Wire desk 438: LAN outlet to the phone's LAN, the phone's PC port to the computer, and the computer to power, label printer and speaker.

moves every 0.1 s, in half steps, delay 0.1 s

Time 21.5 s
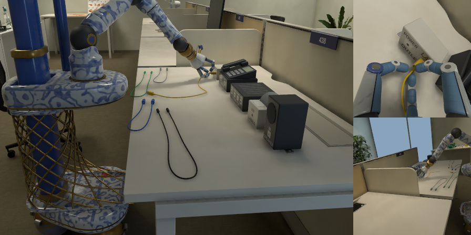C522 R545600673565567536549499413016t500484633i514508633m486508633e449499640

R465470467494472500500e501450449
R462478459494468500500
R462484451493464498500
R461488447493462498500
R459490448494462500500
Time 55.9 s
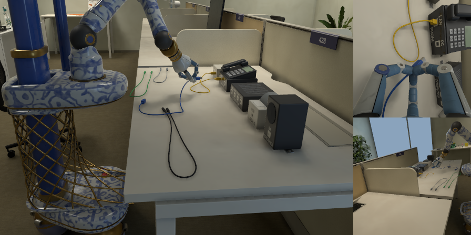C522 R523592606555576536578469446002t500494633i507505630m491508632e451486624

R558522551497532503500
R554520540498528501500
R549518529500522500500
R542516521500516500500
R540514513500512500500
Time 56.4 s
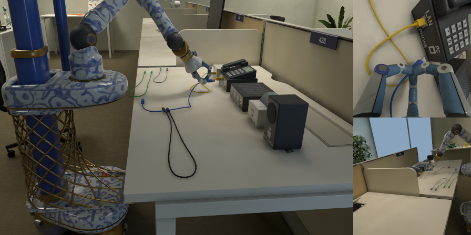C522 R538598618560578519561471426002t500494633i507505630m491508632e450492633

R536514508500510500500
R522508504500506500500t500510493i492494494m511491491
Rt500508494i495496496m508492493
hold
hold
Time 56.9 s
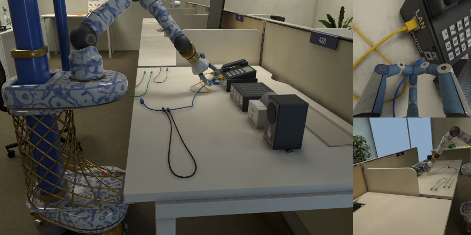C522 R545601620561578514555471422002t500494633i507505630m491508632e453496634

hold
R502500501499502498500
R507498502499504498500
R507498502499506498500
R507498502502506499500
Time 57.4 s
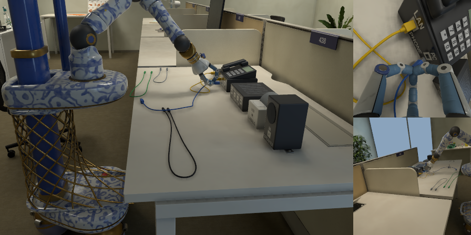C522 R546601620562577513553470421002t500494633i507505630m491508632e453496634

R509498503502506499500
R509500503499506498500
R509502501
R508502498
R509504495
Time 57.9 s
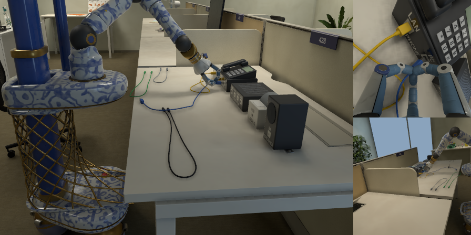C522 R549601621563577510550470419002t500494633i507505630m491508632e453497635

R508504498
R508502500
R509498501
R507498502
Rt500509494i493495495m510492492
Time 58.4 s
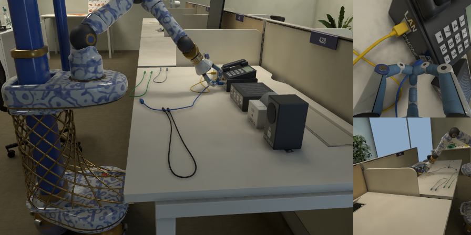C522 R551601621563577510550470419002t500494633i507505630m491508632e455498634

Rt500510493i492494494m511491491
Rt500511492i491494493m512490490
Rt500514489i488492489m516488486
R509500501t500521481i479487478m524483474
R513500502t500525474i474484468m529481463
R516498504t500526474
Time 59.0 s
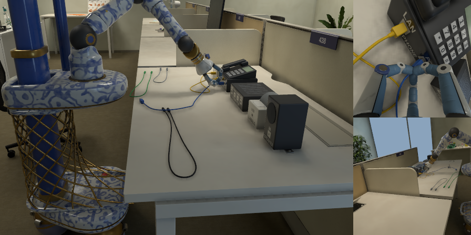C522 R551601621563577510550470419001t500495633i506505630m492508633e455498634

R518498503i474483468m528480462
R520498502
R524498503
R524498503
hold
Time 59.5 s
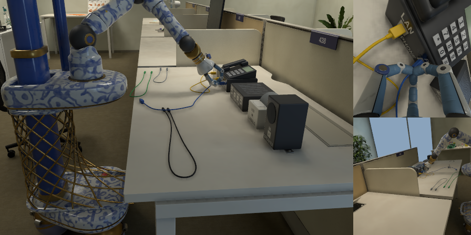C522 R552601621563577510550470419001t500494633i506506630m491508633e456499632

R516498504
R509498501
R504498501
R500498500m529480462
R498500501
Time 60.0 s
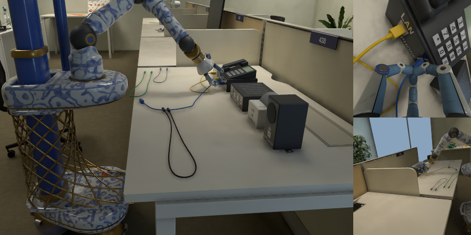C522 R552601621563577510549470418001t500495633i506506630m492508633e456498633

R500500500
Rt500526473m529480461
Rt500524476i476483471m527480465
Rt500526473i474482467m529479460
R498498501
hold
R496500499
hold
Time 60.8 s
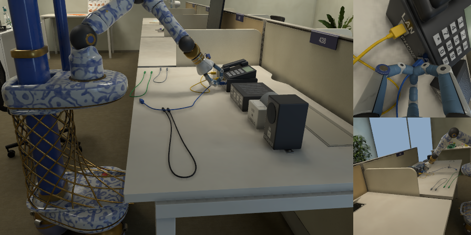C522 R552601621563577510549470418001t500495633i506506630m492509634e455498633

hold
R498498501t500525475i475482469m528479462
Rt500522479i478484474m525480468
Rt500520482i480485478m523481473
hold
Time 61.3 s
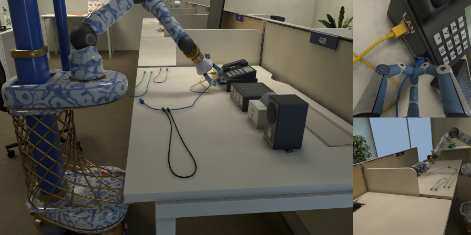C522 R551601621563577510550470419001t500496633i506507631m493510634e455498634

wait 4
Rm523483473
Rt500517485i483487482m520485477
Rt500504493i494493493m509491489
Rt500492499i505500500m497498497
Rt500489500i508502502m494500499
Rt500489501i509503503m493500500
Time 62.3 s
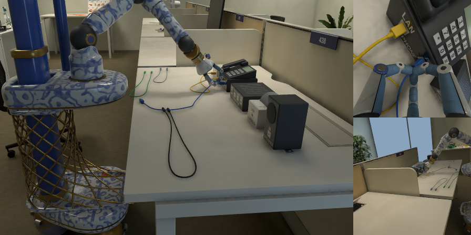C522 R552601621563577510549470419003t500491632i507505630m492508632e455498633

Rt500494500i506502502m494500501
Rt500499500i502501501m497499501
Rm499500500
hold
Rm501500500
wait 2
R489484497
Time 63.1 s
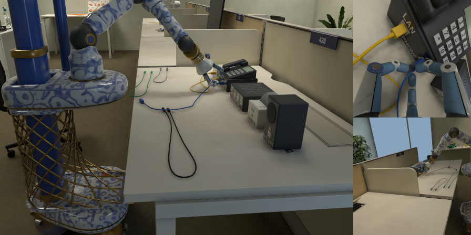C522 R551601621563577510550470419016t500484633i514508632m486508633e455498634

R476466497i501501501
R468458497501498498500
R461460497501498496500i500500499
R450458494498498494500
R441456493498498492500
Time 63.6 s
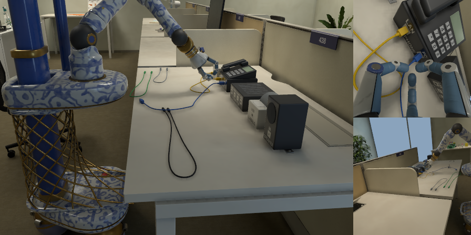C522 R543592620565575511550469419016t500484633i514508633m486508633e448491633

R446462494498498494500
R459472496498498494500i500500501
R478486496
R493496498
hold
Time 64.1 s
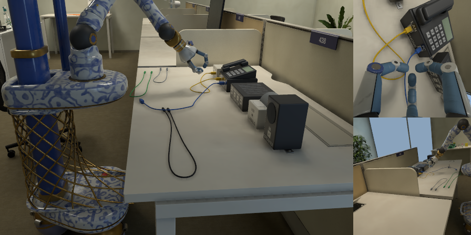C522 R532584619569572512550466420016t500484633i514508633m486508633e435484635

R500500500
hold
B498499500
B497498500
B497499500
hold
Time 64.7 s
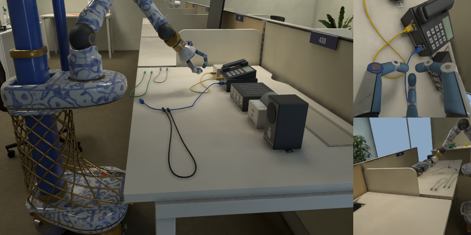C522 R532584618569572512549466420016t500484633i514508633m486508633e435484635

hold
hold
R485500484500488500500
R468502470500476500500
R459502460501470502500
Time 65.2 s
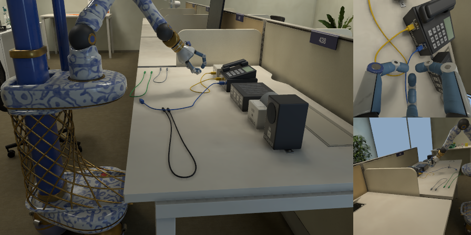C522 R530584617568572514552465422016t500484633i514508633m486508633e435484634

R456502457499466502500
R452504454499464502500
R452504452499462502500
R451504454499462504500
R451504454499464504500
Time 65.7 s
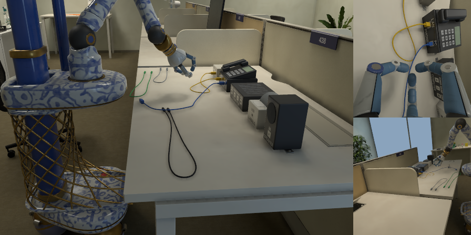C522 R516585605558573536577466446016t500484633i514508633m486508633e442481626

R452504452497464505500
R452504454495462506500
R452504454495462506500
R452504454494464506500
R452504454492464507500e529512472
